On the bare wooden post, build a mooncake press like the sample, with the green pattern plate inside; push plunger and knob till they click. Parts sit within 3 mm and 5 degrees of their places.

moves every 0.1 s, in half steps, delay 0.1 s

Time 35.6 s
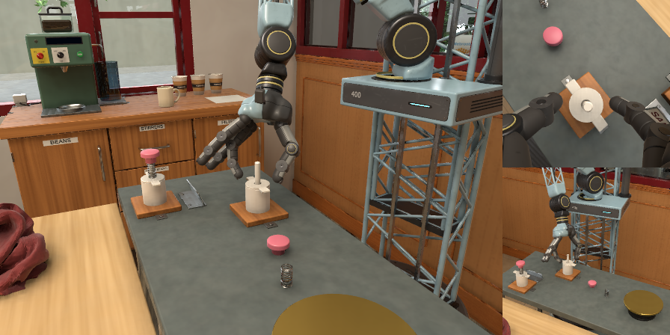C520 R501568442485587453404498527064t500455676i530622659m500542678r470621660e529409531

R513500404500512500500e502504416
R513510404501512502500i500501499e490516419
R516516407499512503500e483526421
R517520405499514503500e484528419
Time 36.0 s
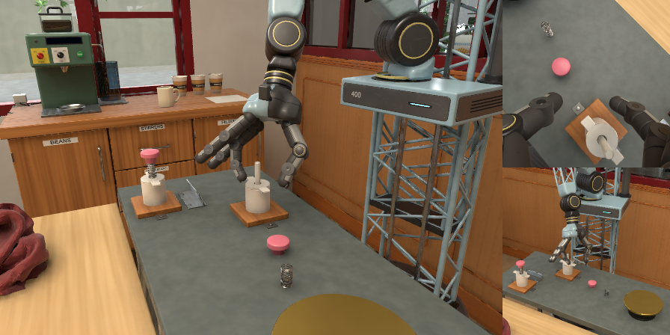C520 R504568423480587454406497535064t500455676i530624658m500542678r470624658e528412514

R514522402498514501500i500502498e490530412
R518524400500514500500e497532406
R516526401501514502500e501534406
R517524403501512502500e504534409
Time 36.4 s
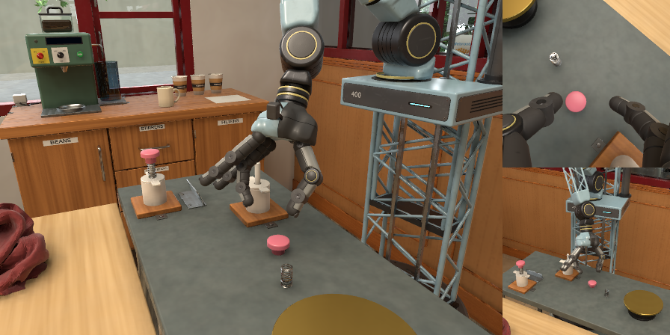C520 R507574402476587456411498545064t500455676i530623659m500542678r470624657e527418494

R516522412499512503500e508532421
R514516425498510501500e507530434
R510514444498508501500
R506508462
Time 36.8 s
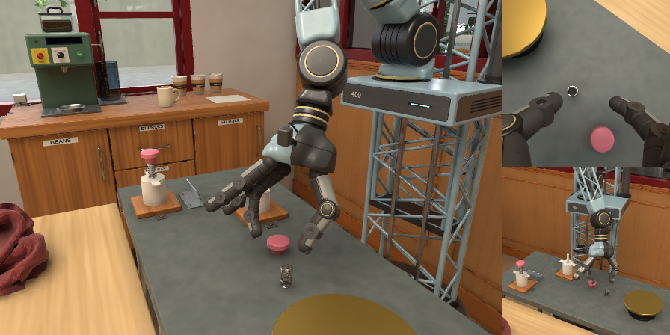C520 R510578384472586458414497552064t500455676i530623659m500542678r470624657e529424479

R503506480500502500500
R499500492
R499498498
hold
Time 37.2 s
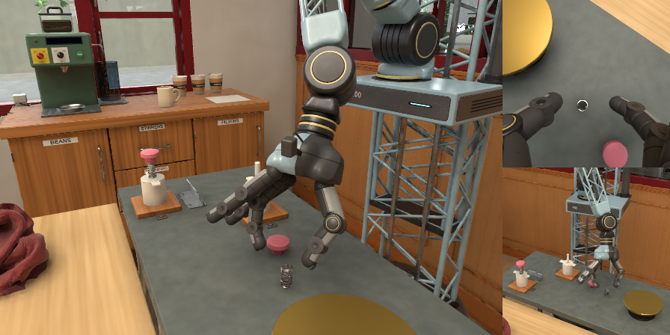C520 R511579380471586459415497553064t500455676i530623659m500542678r470624657e530425477

hold
R503504501t500504500i500502498m500497500
R505508502t500505500m500495500
R505514502t500505500
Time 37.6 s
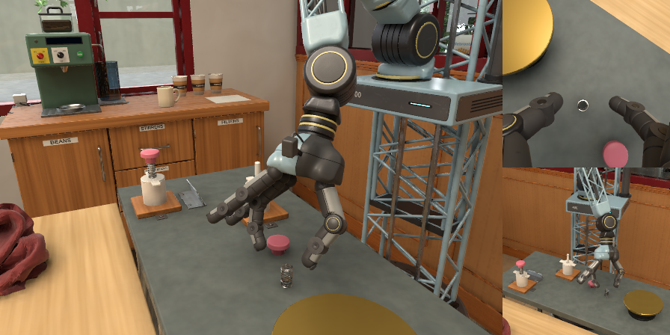C520 R511580380471586458415497553059t500458676i530622659m500540678r470624657e529426477

R506520504t500505500m500495500
R505524502t500505500m500495500
R503526501t500505500m500495500
R500526500t500505500m500495500
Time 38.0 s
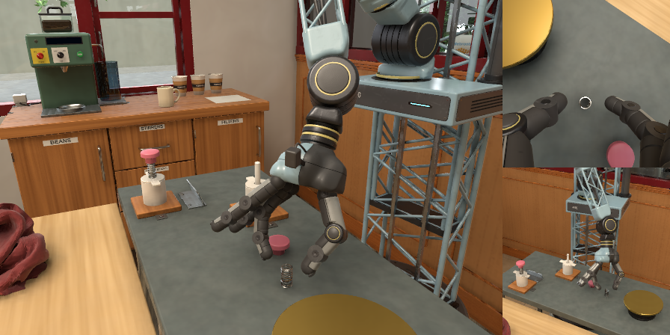C520 R512584381471586458415497553049t500462676i530622660m500535678r470624657e527429476

R501524502t500505500m500495500
R500518500t500505500m500495500
R500514500t500505500m500495500
R500512500t500505500m500495500
